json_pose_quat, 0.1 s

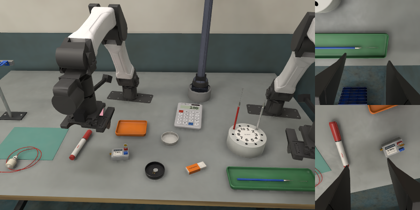R 399 -296 115, -2 -1 -100, -4 100 -1, 70. L 398 297 108, -3 1 -100, 4 100 1, 75. Camera 939 4 589, -81 -17 -57, -19 98 -1
{"right": {"position": [0.399, -0.296, 0.115], "rotation": [0.012, 0.021, -1.000, 0.005], "gripper": 0.070}, "left": {"position": [0.398, 0.297, 0.108], "rotation": [0.015, -0.022, -1.000, -0.006], "gripper": 0.075}}

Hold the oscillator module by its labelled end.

{"right": {"position": [0.399, -0.291, 0.112], "rotation": [0.019, -0.023, -1.000, -0.009], "gripper": 0.063}}
